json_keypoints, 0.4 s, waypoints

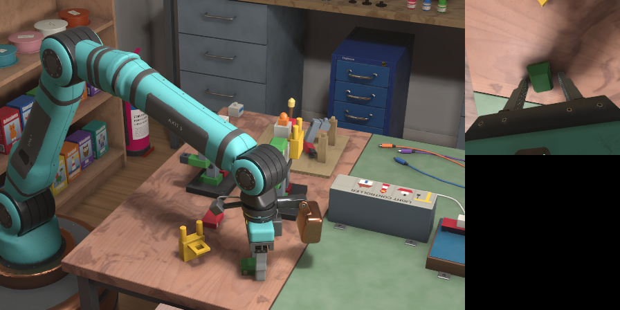R 690 -554 13, 0 0 -100, -6 100 0, 62. Camera 607 -1789 937, 2 88 -48, 100 -3 0
{"arm": {"points": [689.6, -554.4, 132.5, 692.3, -594.9, 12.5, 687.8, -513.5, 12.6]}}

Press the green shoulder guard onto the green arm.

{"arm": {"points": [689.9, -554.6, 133.2, 691.3, -570.1, 13.2, 689.5, -538.5, 13.3]}}
